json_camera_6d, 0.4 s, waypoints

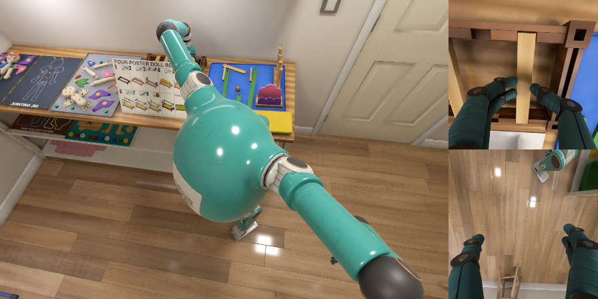R 406 349 884, 5 50 87, 2 -87 50, 126, tips 0 -75 146, 12 74 147, -12 74 147. L -211 -533 1446, 5 51 86, 99 11 -12, 19, tips 0 19 145, 12 -17 146, -12 -17 146. Base. Camera 1024, -5 -51 -86
{"right": {"position": [0.406, 0.349, 0.884], "rotation": [-0.998, 0.008, 0.059, 0.023, -0.868, 0.496], "gripper": 0.126, "thumb": [0.000, -0.075, 0.146], "index": [0.012, 0.074, 0.147], "middle": [-0.012, 0.074, 0.147]}, "left": {"position": [-0.211, -0.533, 1.446], "rotation": [0.152, -0.856, 0.494, 0.987, 0.107, -0.118], "gripper": 0.019, "thumb": [0.000, 0.019, 0.145], "index": [0.012, -0.017, 0.146], "middle": [-0.012, -0.017, 0.146]}, "base": [0.000, 0.000, 0.000]}

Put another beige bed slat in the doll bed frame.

{"right": {"position": [0.406, 0.349, 0.884], "rotation": [-0.998, 0.008, 0.059, 0.023, -0.868, 0.496], "gripper": 0.126, "thumb": [0.000, -0.075, 0.146], "index": [0.012, 0.074, 0.147], "middle": [-0.012, 0.074, 0.147]}, "left": {"position": [-0.210, -0.532, 1.447], "rotation": [0.152, -0.856, 0.494, 0.987, 0.105, -0.121], "gripper": 0.030, "thumb": [0.000, 0.026, 0.145], "index": [0.012, -0.023, 0.146], "middle": [-0.012, -0.024, 0.146]}, "base": [0.000, 0.000, 0.000]}
